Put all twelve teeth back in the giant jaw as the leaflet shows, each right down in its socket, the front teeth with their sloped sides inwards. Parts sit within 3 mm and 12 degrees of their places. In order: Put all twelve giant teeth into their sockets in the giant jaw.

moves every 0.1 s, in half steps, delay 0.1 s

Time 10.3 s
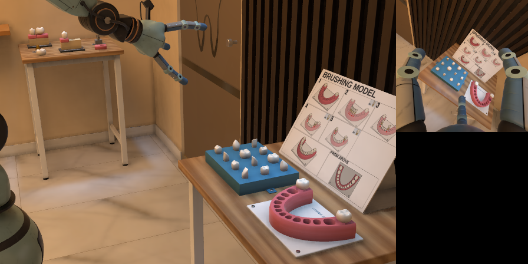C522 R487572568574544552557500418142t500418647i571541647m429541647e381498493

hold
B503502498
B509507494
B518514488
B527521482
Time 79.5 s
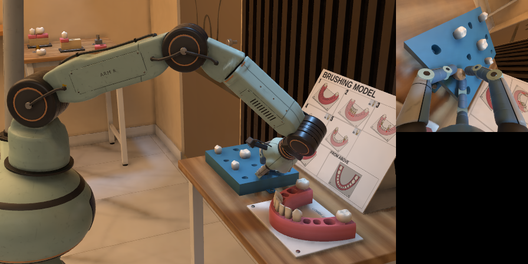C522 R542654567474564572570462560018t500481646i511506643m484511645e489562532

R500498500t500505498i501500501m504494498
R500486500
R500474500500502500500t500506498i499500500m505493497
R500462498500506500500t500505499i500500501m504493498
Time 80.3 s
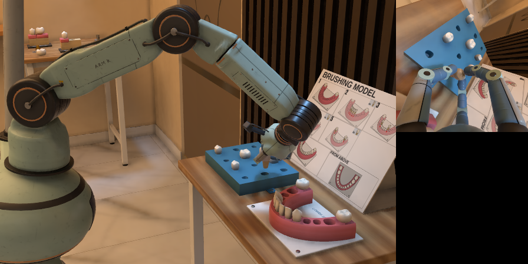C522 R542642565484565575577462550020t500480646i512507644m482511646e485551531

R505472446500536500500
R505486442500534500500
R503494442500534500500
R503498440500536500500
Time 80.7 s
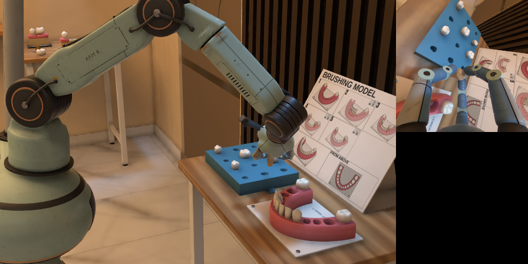C522 R544637551507564576589461525020t500480646i512507644m482510646e477539524

R503500440500536500500
R504500438500534500500
R503502440500534500500
R505504440500536500500
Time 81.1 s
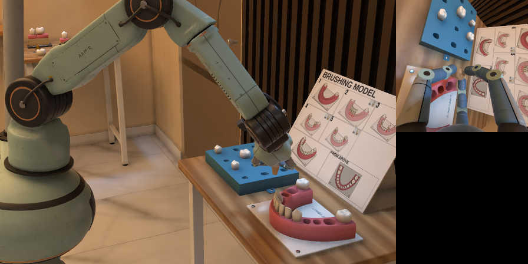C522 R545637538527564572592461500020t500480646i512507644m482510646e472535519

R505508444498534500500
R504518452498532500500
R502526466500526500500
R500528480500516500500
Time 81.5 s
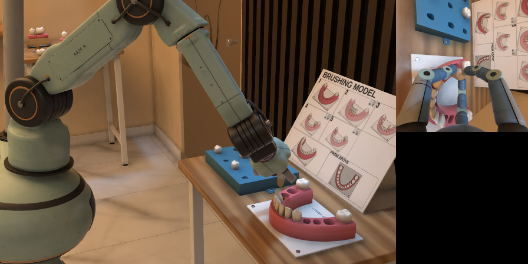C522 R546641527543564563590461478020t500480646i512507644m482510646e470534515

R501524494
R500516500
R500506502
hold
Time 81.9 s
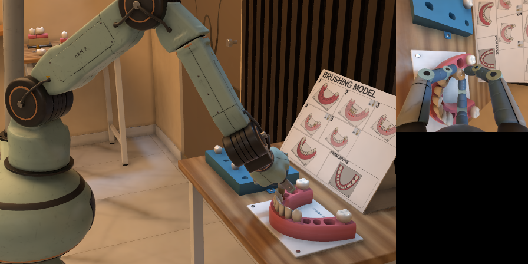C522 R546644526544564562589461476020t500480646i512507644m482510646e472536514

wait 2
R500502500
R498504500
R496506500
R496508498502500500500
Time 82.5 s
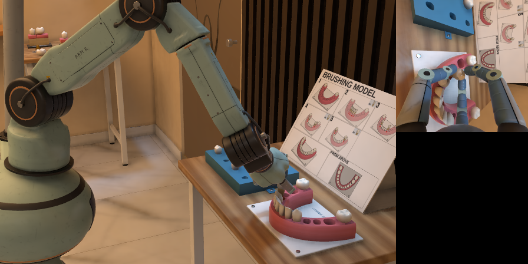C522 R546645526544564562589461477020t500480646i512507644m482510646e472536514

R498510498
R500512500
R500512500
R500512500
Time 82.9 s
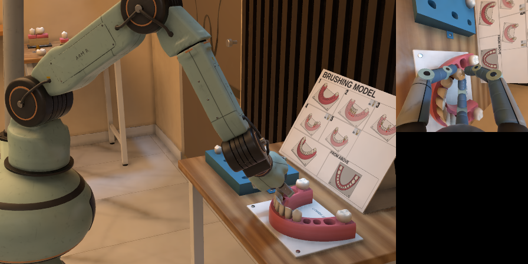C522 R546647526544564563589462476020t500480646i512507644m482510646e473537514

R500510500
R500510500
R500512500
R500512500
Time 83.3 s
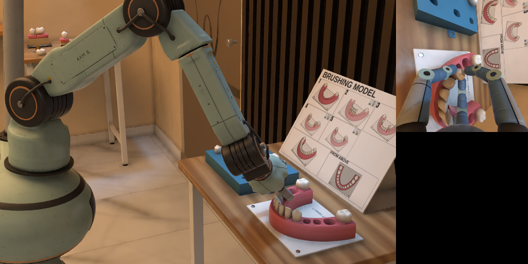C522 R546650526544564563589461476020t500480646i512507644m482510646e474539513

R500510500
R500510500
R500508500
R500504500
